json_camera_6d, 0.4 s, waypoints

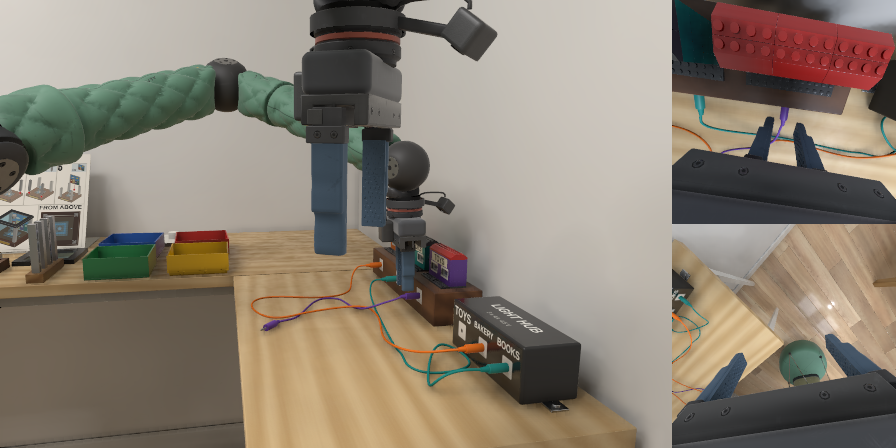R 15 -1 408, -1 99 16, -31 15 -94, 110. L 125 104 958, 3 98 17, 13 17 -98, 29. Base. Camera 325, 0 -99 -17
{"right": {"position": [0.015, -0.001, 0.408], "rotation": [0.952, 0.057, -0.301, -0.306, 0.155, -0.939], "gripper": 0.110}, "left": {"position": [0.125, 0.104, 0.958], "rotation": [0.992, -0.050, 0.118, 0.125, 0.170, -0.978], "gripper": 0.029}, "base": [0.000, 0.000, 0.000]}

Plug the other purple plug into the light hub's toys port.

{"right": {"position": [0.015, -0.001, 0.408], "rotation": [0.952, 0.056, -0.300, -0.305, 0.153, -0.940], "gripper": 0.110}, "left": {"position": [0.065, 0.097, 0.936], "rotation": [0.879, 0.047, -0.475, -0.477, 0.147, -0.867], "gripper": 0.029}, "base": [0.000, 0.000, 0.000]}
